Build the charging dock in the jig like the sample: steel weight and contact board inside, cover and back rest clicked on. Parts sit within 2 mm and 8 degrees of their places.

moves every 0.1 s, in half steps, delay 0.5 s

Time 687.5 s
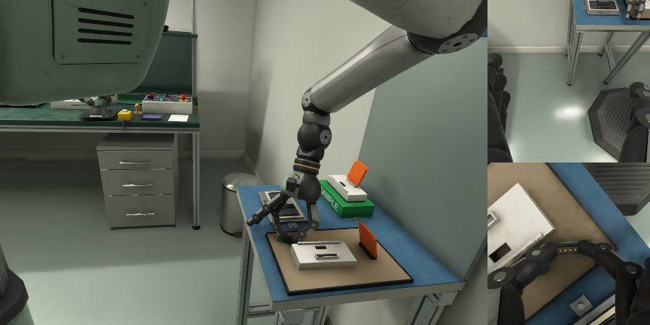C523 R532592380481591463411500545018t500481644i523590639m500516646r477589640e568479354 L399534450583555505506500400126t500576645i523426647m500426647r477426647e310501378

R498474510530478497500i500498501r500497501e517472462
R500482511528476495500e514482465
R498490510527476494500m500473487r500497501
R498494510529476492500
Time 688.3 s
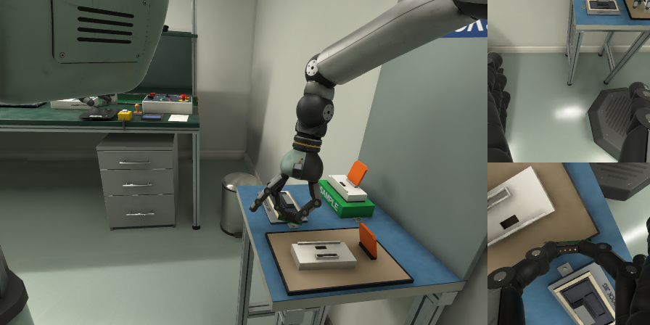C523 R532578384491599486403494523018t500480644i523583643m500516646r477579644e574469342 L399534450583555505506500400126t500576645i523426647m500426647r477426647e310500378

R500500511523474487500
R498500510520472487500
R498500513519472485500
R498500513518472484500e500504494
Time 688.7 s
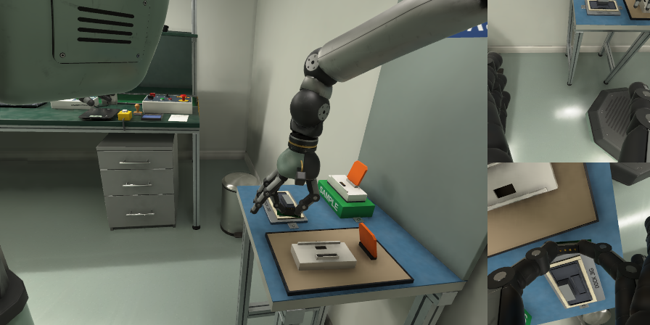C523 R532578387499600505400499504018t500480644i523582644m500516646r477578645e575469336 L399534450583555505506500400126t500576645i523426647m500426647r477426647e310500378

R498500513516470482500
R500500514513470482500
R500500514512470481500
R498500515509470481500e499516499
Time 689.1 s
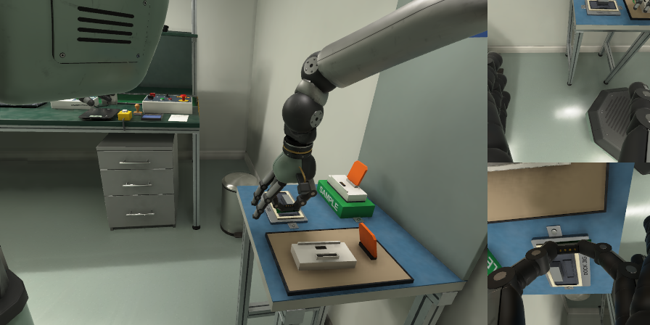C523 R532578391506598521402510484018t500480644i523581644m500516646r477578645e576471332 L399534450583555505506500400126t500576645i523426647m500426647r477426647e310500378

R498500515508470479500e497522497
R498500518506470478500e497518506
R498500518504472477500
R499500520501472477500
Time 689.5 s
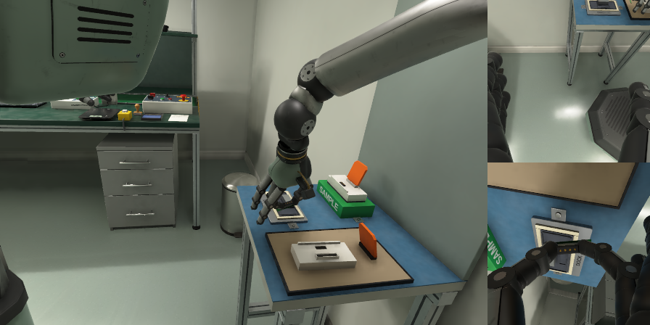C523 R532578394513593533410525465018t500480644i523581644m500516646r477578645e576472332 L399534450583555505506500400126t500576645i523426647m500426647r477426647e310500378

R499500523497472476500
R499498525494474476500
R499498525489476477500
R499498525485476475500
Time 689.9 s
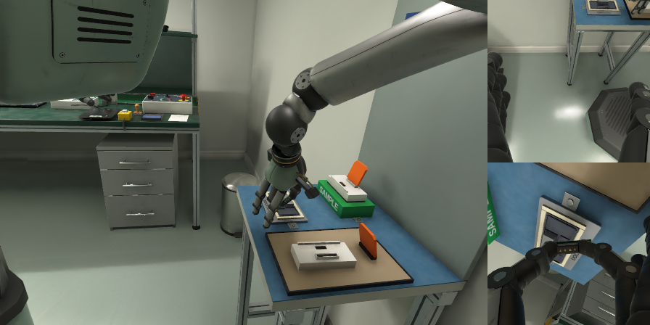C523 R532578399520589542425541448018t500480644i523581644m500516646r477578645e575476334 L399534450583555505506500400126t500576645i523426647m500426647r477426647e310500378

R499498525481476477500
R498498524477478481500
R499498523475480485500
R501498521475480485500e464484564
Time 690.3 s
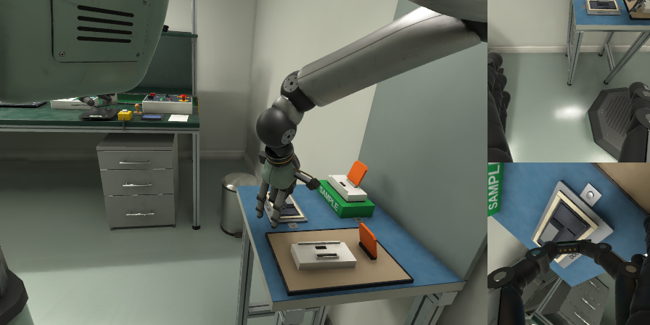C523 R532579404527586543446551433018t500480644i523581644m500516646r477578645e572476345 L399534450583555505506500400126t500576645i523426647m500426647r477426647e310500378

R499498520474478486500
R499498520472476488500e460478557
R501498518473478489500e464478550
R501498518473476489500
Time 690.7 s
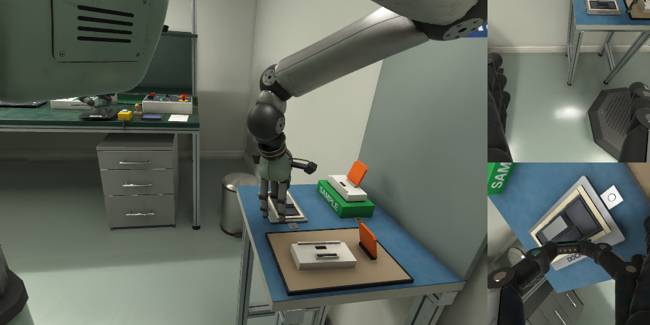C523 R531578410533587535467546418018t500480644i523581644m500516646r477578645e565475360 L399534450583555505506500400126t500576645i523426647m500426647r477426647e310500378

R499500517475476491500
R499504517473476492500
R501508516475478493500
R501514513479480495500
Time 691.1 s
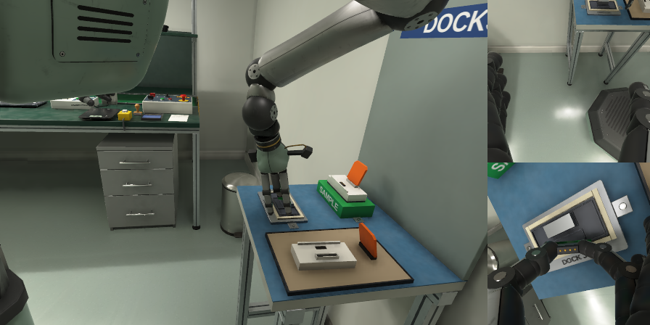C523 R531578414537590524486531406018t500480644i523581644m500516646r477578645e557470372 L399534450583555505506500400126t500576645i523426647m500426647r477426647e310501378

R500526508486486497500
R498532504490490498500
R500524500494494500500
R501514499
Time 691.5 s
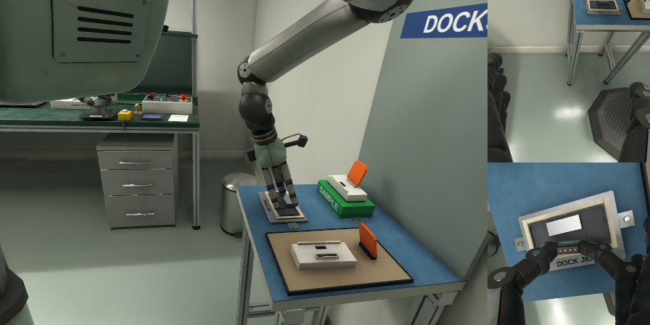C523 R531579418540591512505511401018t500480644i523581644m500516646r477578645e551470379 L399534450583555505506500400126t500576645i523426647m500426647r477426647e310500378

R500508497
R500506497
hold
hold
